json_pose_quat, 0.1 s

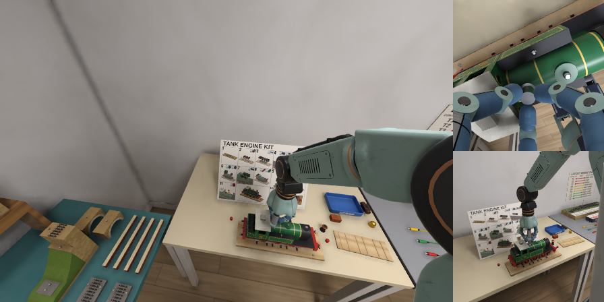R 391 95 151, -3 -1 -100, -82 -57 3, 15, tips 0 -16 146, 13 7 146, -14 7 146. Base. Camera 59 224 716, 77 12 -63, 16 -99 0
{"arm": {"position": [0.391, 0.095, 0.151], "rotation": [0.013, 0.887, -0.461, -0.010], "gripper": 0.015, "thumb": [0.000, -0.016, 0.146], "index": [0.013, 0.007, 0.146], "middle": [-0.014, 0.007, 0.146]}, "base": [0.000, 0.000, 0.000]}

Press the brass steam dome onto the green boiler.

{"arm": {"position": [0.391, 0.095, 0.161], "gripper": 0.014, "thumb": [0.000, -0.015, 0.147], "index": [0.013, 0.007, 0.147], "middle": [-0.014, 0.008, 0.147]}}
